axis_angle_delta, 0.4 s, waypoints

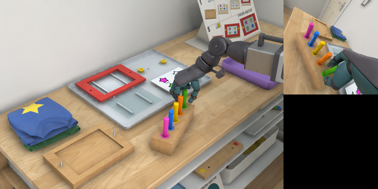R 649 176 86, -1 -2 -100, 66 75 -2, 30, tips 15 25 122, 24 70 123, 6 70 123, -9 31 78, -18 32 70. Base. Camera -2 1056 842, 58 -59 -56, -70 -71 3

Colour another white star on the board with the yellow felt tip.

position: -0.5 1.4 7.7; rotation: 0.24 -0.50 0.83 3.8; gripper: 3.8; thumb: 0.0 -0.4 0.0; index: 0.0 0.3 0.0; middle: 0.0 0.3 0.0; ring: 0.0 0.0 0.0; little: 0.1 0.0 0.0
